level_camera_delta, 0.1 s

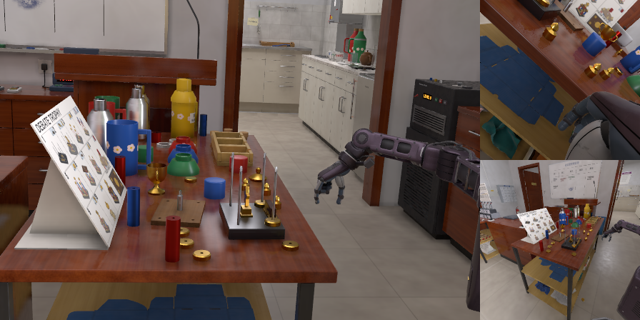R 280 497 1612, 0 100 0, -100 0 -9, 33, tips 12 8 104, 12 70 105, 6 37 62, -8 34 56, -18 33 50. Base. Camera 1245, 1 23 97, 100 -5 0

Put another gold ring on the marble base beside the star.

R500520500500500500501t500500500i500501500m500500500r500500500l501500500 B500500500
